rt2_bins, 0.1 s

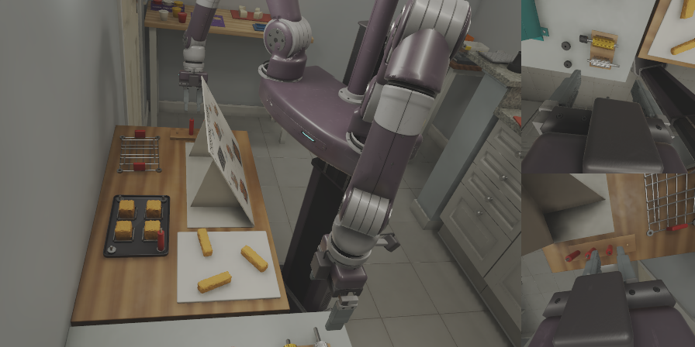R 199 -459 127, 12 28 -95, 92 -40 0, 32. L 343 404 227, -1 0 -100, -40 -92 0, 94. Base. Camera 753 642 822, -51 -61 -61, -83 54 15

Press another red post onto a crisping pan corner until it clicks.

0 128 128 127 128 128 128 168 128 128 128 128 128 128 0 128 128 128
